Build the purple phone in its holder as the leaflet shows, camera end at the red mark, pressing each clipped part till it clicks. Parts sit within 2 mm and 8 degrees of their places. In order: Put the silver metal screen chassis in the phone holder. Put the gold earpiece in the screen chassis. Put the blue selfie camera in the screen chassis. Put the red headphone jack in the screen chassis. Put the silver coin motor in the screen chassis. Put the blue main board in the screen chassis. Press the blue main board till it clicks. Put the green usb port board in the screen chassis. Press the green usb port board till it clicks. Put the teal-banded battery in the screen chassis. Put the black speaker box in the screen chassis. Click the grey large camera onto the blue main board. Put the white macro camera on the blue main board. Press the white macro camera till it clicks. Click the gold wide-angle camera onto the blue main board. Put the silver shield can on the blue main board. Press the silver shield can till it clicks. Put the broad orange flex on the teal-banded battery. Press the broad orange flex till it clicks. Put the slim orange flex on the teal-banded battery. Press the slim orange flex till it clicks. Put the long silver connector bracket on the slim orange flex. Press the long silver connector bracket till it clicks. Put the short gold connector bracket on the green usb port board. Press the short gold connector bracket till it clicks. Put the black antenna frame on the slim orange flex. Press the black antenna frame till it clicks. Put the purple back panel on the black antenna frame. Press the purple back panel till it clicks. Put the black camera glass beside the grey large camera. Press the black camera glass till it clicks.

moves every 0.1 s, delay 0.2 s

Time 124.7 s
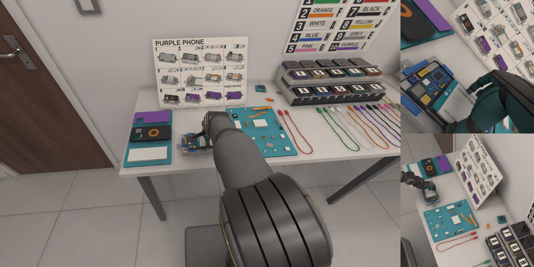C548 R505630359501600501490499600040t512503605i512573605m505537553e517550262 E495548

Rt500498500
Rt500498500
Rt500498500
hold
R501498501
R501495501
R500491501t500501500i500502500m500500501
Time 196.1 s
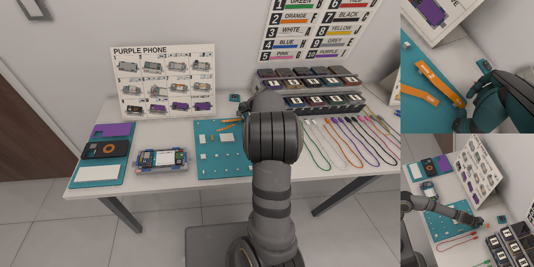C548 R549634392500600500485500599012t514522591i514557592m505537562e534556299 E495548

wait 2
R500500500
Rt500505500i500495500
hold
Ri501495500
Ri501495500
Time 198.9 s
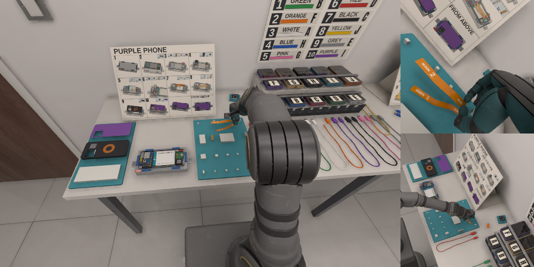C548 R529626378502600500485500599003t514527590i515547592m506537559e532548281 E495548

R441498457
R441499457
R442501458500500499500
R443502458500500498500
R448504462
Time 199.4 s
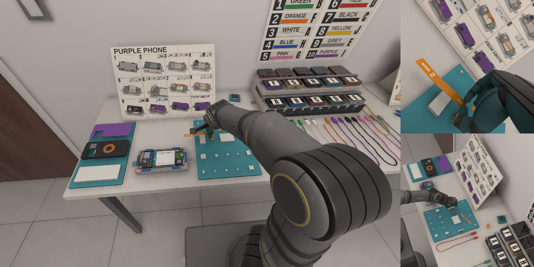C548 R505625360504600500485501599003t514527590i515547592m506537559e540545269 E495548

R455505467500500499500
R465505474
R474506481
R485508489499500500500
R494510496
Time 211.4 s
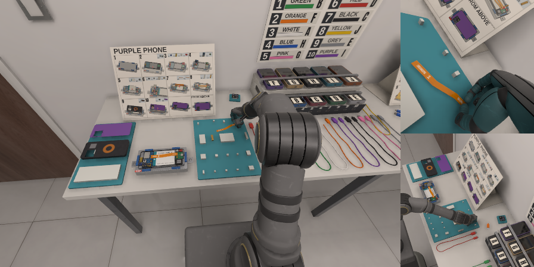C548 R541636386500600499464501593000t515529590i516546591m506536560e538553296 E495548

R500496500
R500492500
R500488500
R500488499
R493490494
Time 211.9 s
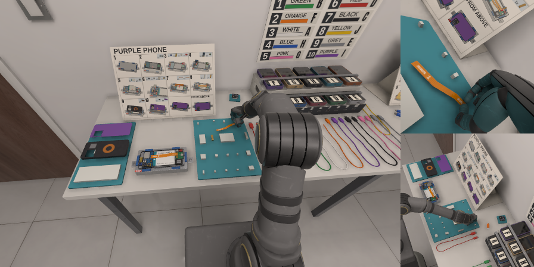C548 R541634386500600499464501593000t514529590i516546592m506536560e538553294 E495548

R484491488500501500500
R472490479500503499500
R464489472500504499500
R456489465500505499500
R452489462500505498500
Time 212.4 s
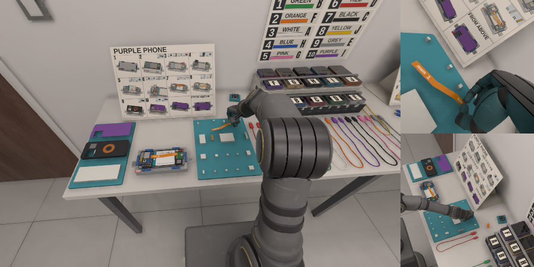C548 R530629378501600499467501594000t514530590i516546592m506536560e536549286 E495548

R449491460500505498500
R448493460500505499500
R448495459500506499500t500501499i500498499m500500499
R449496460500506499500
R449499460500506498500
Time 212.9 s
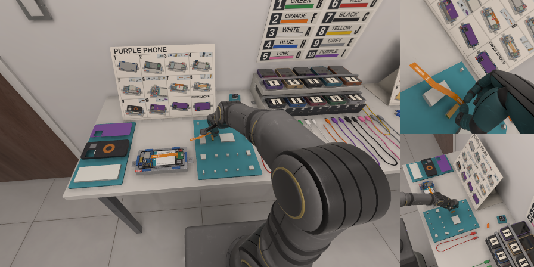C548 R507625359504600499475501597000t514530590i516545591m506536560e539545269 E495548

R450501461500506498500i500499500
R454503464500505499500
R460503469500505499500
R469504476
R477504483499503499500
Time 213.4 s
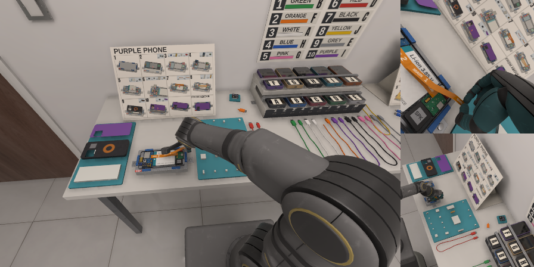C548 R488626344506600500482501598000t514530590i516545592m506536559e539545265 E495548

R487508490
R495510496
R500509499500500501500
hold
hold
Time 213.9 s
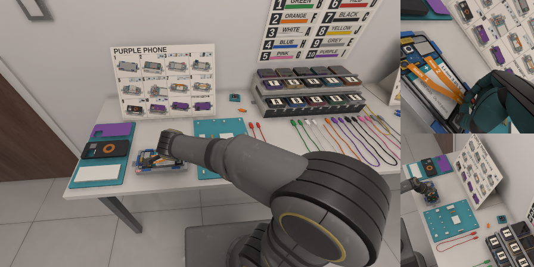C548 R482630339507600499485502599000t514530590i516545592m506536559e536545267 E495548

hold
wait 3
R501500502
hold
hold
hold
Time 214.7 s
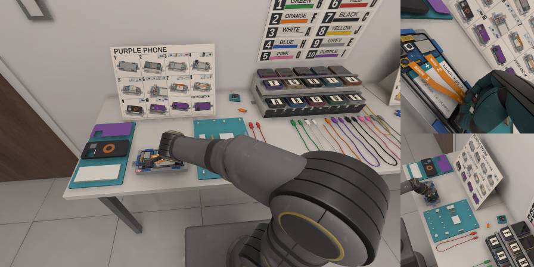C548 R482630339506600499485502599000t514530590i516545592m506536559e536545267 E495548

R500496500
R500493500
R500491500
R501492501
R501495501500502500500
R501498500500504500500
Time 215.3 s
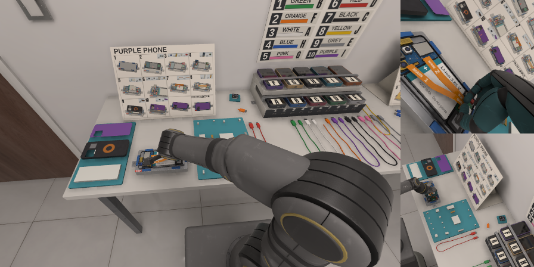C548 R482628339506600499484502599000t514530590i516545592m506536559e537545266 E495548

R500500500500506500500
R501500500500508500500
R501500500500508500500
R501500500500506500500
R500504500
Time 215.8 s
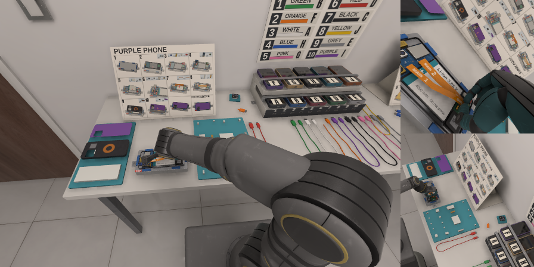C548 R482627339506600499493502600000t514530590i516545592m506536559e536545266 E495548

R500507500
R501508500
R501505501
R501503501
hold
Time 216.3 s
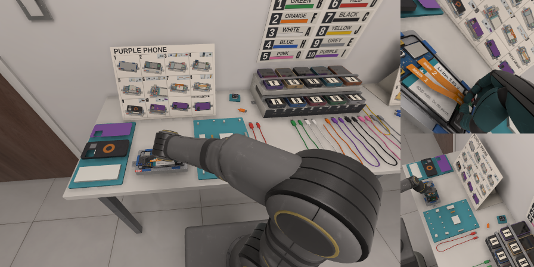C548 R482629339506600499496502600000t514530590i516545592m506536559e535545267 E495548

hold
hold
R501500500500501500500
hold
hold
R501500501500501500500
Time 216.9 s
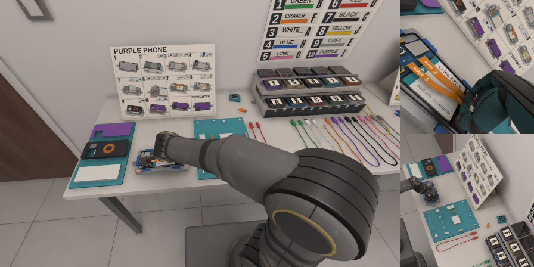C548 R482630339506600499497502600000t514530590i516545592m506536559e535545268 E495548

hold
hold
hold
Rt500501500
Rt500501500i500499500
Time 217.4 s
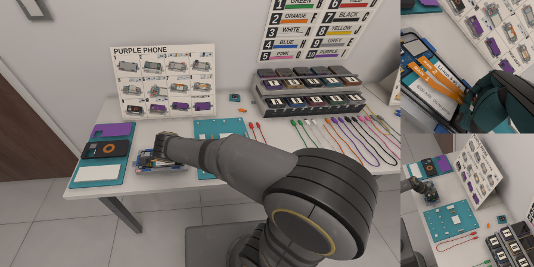C548 R482630339506600499498502600000t514530590i516545592m506536559e535545268 E495548

Rt500499500i500501500
hold
hold
Rt500498500i500502500
Rt500496500i499505500
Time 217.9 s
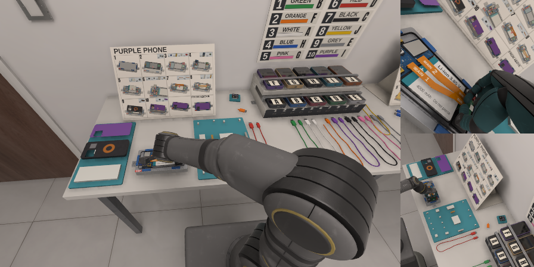C548 R482630339506600499498502600000t514529590i516546592m506536559e535545268 E495548

Rt500498500i499506500
Ri499505500
Rm500500502
hold
R500498501m500500502
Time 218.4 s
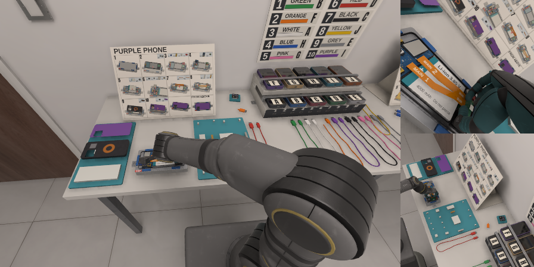C548 R482630339506600499498502600005t514526590i515552592m506536560e535545268 E495548

R501496501m499500502
R503494500
R506493500
R507493500
R506495501
R504497501
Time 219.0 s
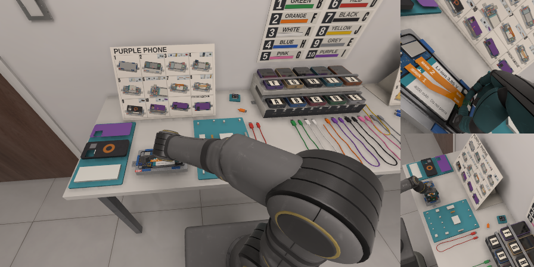C548 R483628339506600499498502600006t514526590i515553592m505536562e536545266 E495548

hold
hold
hold
R498500500499504501500t500502500i500497500
R495501499499509502500t501504500i501495500
R492501498499512503500
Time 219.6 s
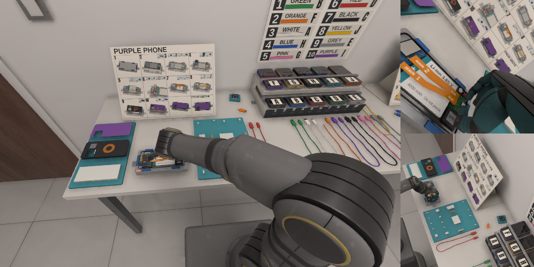C548 R484627339506600498499502600005t514527590i515552592m505536562e537545266 E495548

R492501498499513503500t500503500i500495500
R493501498499513503500t500502500i500495500
R493501499499513503500t500502501i501495500
R492501499500513503500t500503500i501496499
R491501498500514504500t500504500
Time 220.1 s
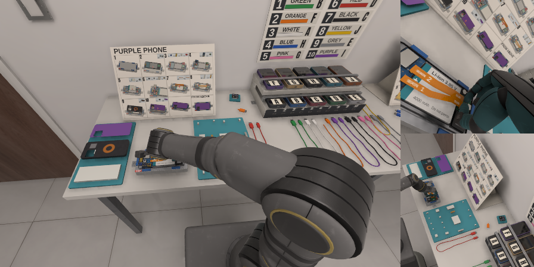C548 R481627338501600496519504598000t515531590i516545592m505536562e533545269 E495548

R491501498499515504500t500504500
R491501498499515504500t500504500
R491501498499515504500t500500499
R491501498499515504500i500498499m500500499
R491501498499516504500
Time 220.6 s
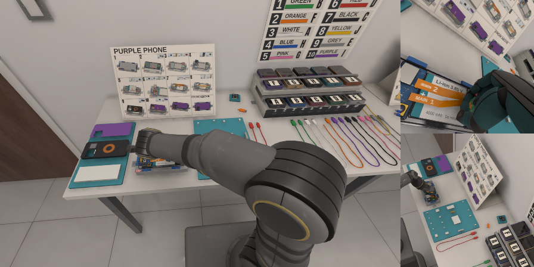C548 R476628337494600496540506591000t515534591i516544592m505536562e528546272 E495548

R491501498499515503500
R491501498499514503500
R492502498499513503500m500500499
hold
R498501500500504501500
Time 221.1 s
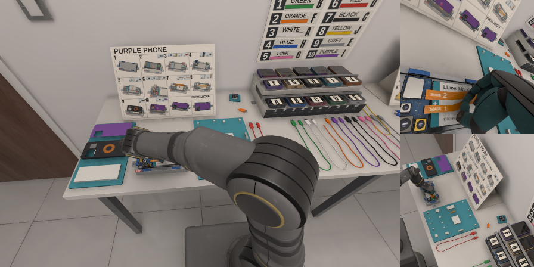C548 R472629336488599496560510579000t515533590i516543591m505536561e524548275 E495548

R500502500
R501503500
R501505500
R501505501
R501506501i500499500e496500498
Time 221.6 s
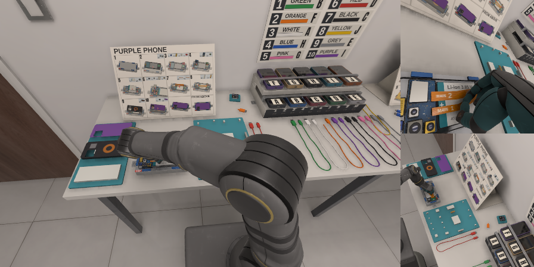C548 R471630336487599497563511577000t515533590i516543591m505536560e523548276 E495548

R501507500
hold
R500506500
hold
hold
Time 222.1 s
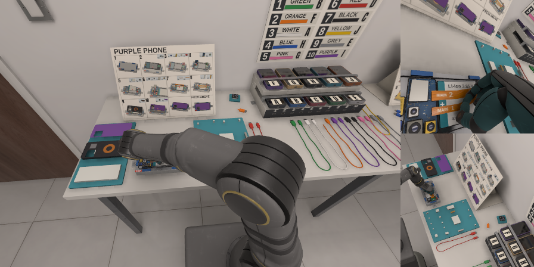C548 R471631336487599497563510577000t515532590i516542590m505536560e522548275 E495548

hold
hold
R500501500
R500497500t500500501i499503502m500500501
R500494500t500497501i499507502m500500502
R502491501t500499500i499506501
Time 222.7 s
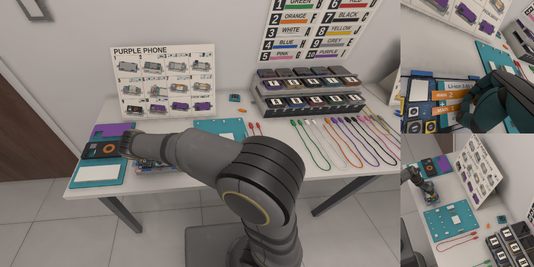C548 R471630336487599497562511577000t515532590i516543591m505536561e522548275 E495548

R510490504500498500500t500493500i499509500
R520492508500495500500t499489501i498512500
R534493514501492501500t499484501i498516500
R545493518502489501500t498486501i498515500
R554493521503487501500t498489500
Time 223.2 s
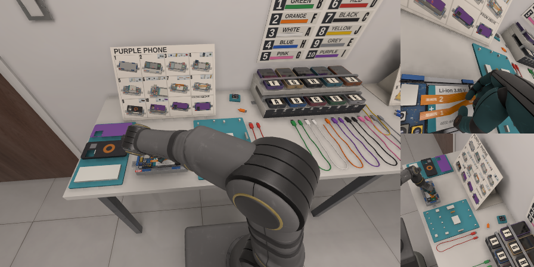C548 R477627338487599497558511580014t514521591i514558592m505536562e527547273 E495548

R559493523503486500500t499495499
R561495524503485500500
R562497524502485501500
R562498524502485501500
R562499524503485501500
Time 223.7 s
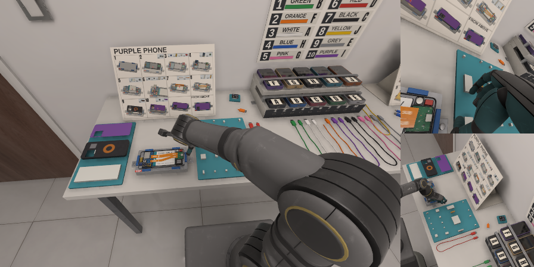C548 R502624348486599498539508592028t513511591i513568592m505536562e541545264 E495548

R562501524503485501500
R561503524503485501500
R559505523502486501500
R556506522502486501500
R551506520502487501500
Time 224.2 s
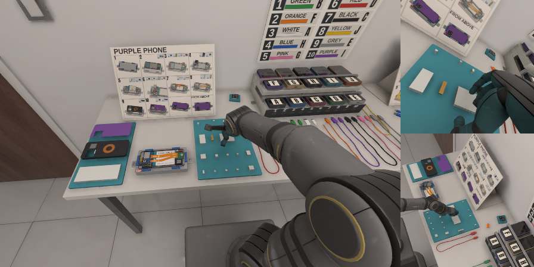C548 R532626360484599497515505599028t513511590i513568592m505536562e546545264 E495548

R546505518502489500500
R539504516503491500500
R531503514503492500500
R522504511503494501500e480507526
R512503507
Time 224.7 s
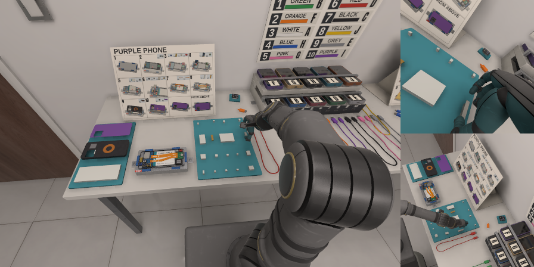C548 R549628367483599497500503600028t513511590i513568592m505536562e538546276 E495548

hold
hold
hold
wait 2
R500500499
hold
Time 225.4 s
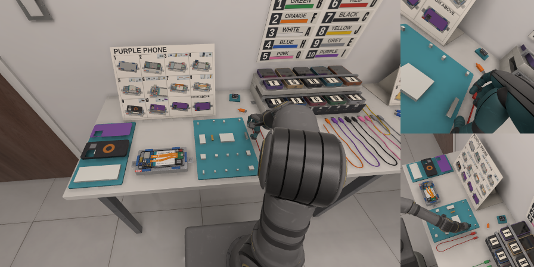C548 R552628368483598498497501600028t513511590i513568592m505536562e535547280 E495548

R500499499
hold
R500500500
hold
hold
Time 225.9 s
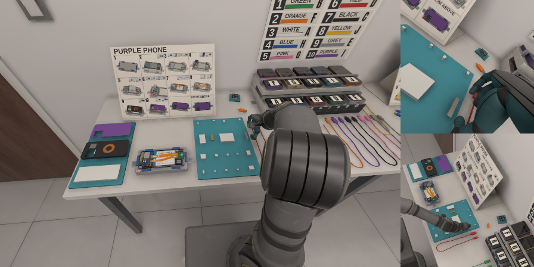C548 R552628368483598498498501600028t513511590i513568592m505536562e535547279 E495548

R499502500
R498504500
R496507501
R495509501
R495509501
R497509501
R499507501
